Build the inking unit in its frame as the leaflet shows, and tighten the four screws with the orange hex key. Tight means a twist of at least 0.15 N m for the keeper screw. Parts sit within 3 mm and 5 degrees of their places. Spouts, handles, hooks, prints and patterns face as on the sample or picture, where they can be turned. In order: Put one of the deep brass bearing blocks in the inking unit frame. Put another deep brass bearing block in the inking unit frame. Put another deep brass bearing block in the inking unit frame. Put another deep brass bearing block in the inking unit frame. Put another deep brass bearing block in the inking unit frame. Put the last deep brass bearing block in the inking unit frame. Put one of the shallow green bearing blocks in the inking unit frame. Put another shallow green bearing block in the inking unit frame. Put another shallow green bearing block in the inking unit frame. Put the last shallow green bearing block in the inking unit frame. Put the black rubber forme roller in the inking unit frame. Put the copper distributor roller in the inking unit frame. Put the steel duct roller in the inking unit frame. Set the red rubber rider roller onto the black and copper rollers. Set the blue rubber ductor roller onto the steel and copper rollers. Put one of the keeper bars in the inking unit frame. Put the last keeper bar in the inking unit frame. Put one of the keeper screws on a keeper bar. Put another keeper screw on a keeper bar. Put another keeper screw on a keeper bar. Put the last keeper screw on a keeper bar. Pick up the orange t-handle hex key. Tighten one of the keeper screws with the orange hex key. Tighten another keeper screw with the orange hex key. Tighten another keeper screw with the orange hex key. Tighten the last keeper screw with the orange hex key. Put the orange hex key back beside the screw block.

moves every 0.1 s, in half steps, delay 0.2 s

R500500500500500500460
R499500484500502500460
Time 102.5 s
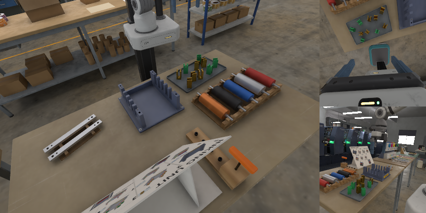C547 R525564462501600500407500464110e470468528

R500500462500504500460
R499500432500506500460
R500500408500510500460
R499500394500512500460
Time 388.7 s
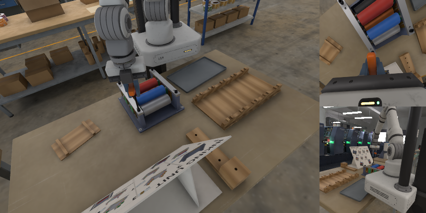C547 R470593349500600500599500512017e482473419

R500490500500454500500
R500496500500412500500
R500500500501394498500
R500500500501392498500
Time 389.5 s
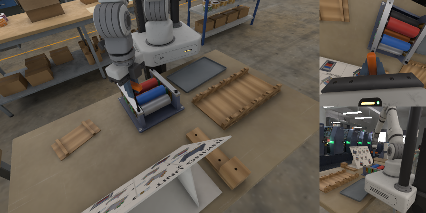C547 R470591349500600500538500593017e482472419

R500498500501390498500
R500498500500390500500
R500500500500388500500
R502500501500388500500
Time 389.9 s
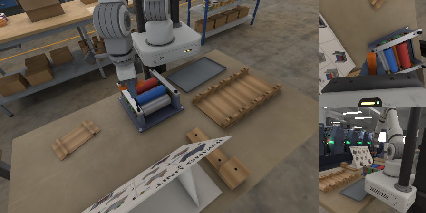C547 R470591349500600500457500590017e482472419

R500500500501390498500
R500498500501390498500
R500500500500390500500
R502500501500390500500
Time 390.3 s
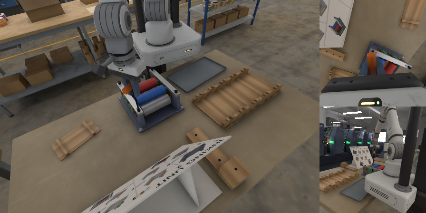C547 R470591349500600500404500529017e482472419

R502498501500390500500
R500498500501390498500
R500500500501388498500
R500502500500394500500
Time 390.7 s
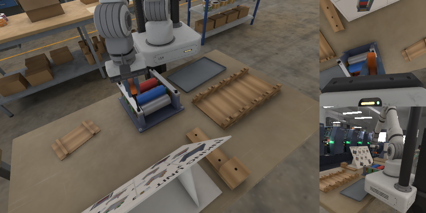C547 R470591349500600500414500448017e482472419

R500504500500420500500
R499508502500454500500
R499508502500494500500
R500502500498530499500
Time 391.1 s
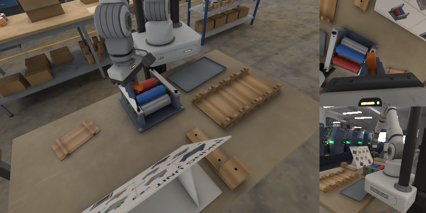C547 R470592349500600500466500406017e482473419

R500498500500568500500
R500498500500596500500
R500498500500608500500
R500498500499610502500
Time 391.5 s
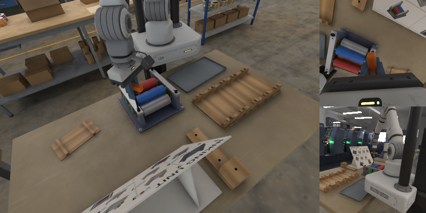C547 R470593349500600500437500422017e482473418

R500498500500610500500
R500498500500610500500
R500498500500610500500
R500498500500610500500
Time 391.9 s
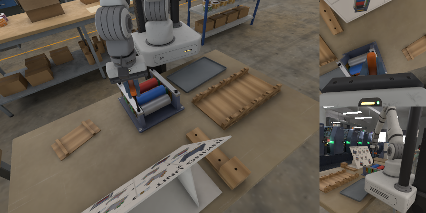C547 R470593349500600500400500494017e482473418

R500498500500612500500
R500498500500612500500
R500498500499610502500
R500498500499610502500
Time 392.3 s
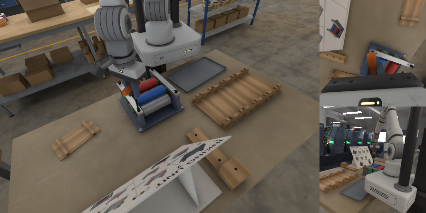C547 R470593349500600500429500570017e482473418

R500498500497610501500
R500498500498610499500
R500498500498612499500
R500498500499612502500
